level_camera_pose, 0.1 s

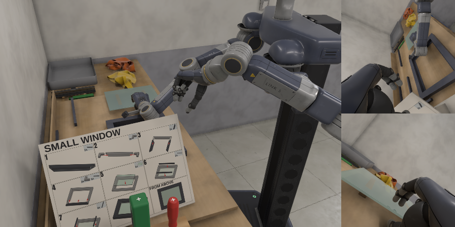R -185 699 1252, -23 72 66, -23 -70 68, 34, tips 15 23 124, 24 71 125, 6 71 125, -10 40 66, -21 39 60. L 36 417 757, -42 90 -7, 45 14 -88, 49, tips 15 -15 124, 24 -78 125, 6 -79 125, -10 -40 66, -22 -39 59. Base. Camera 749, 0 51 86, 100 1 0
R454675563477572566477430568034t500500500i500500500m500500500r500500500l500500500 L509604439458590493545514412049t500500500i500500500m500500500r500500500l500500500 B500500500

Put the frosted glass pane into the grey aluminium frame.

R453675567478572566477431568033
